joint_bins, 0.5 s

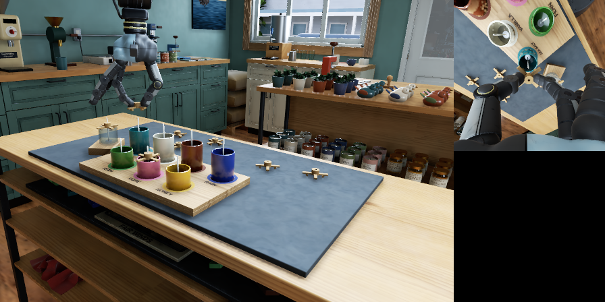R joints 36 44 62 114 133 -54 98, 630 116 182, -3 2 -100, -69 72 3, 16, tips 0 -22 175, 30 109 169, 0 18 178, -30 112 168. Torso joints 575. Camera -6 -642 365, 77 54 -32, 58 -81 3

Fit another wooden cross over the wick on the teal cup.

126 134 120 134 118 137 127 1 128 128 128 128 128 128 128 128 128 128 128 128 128
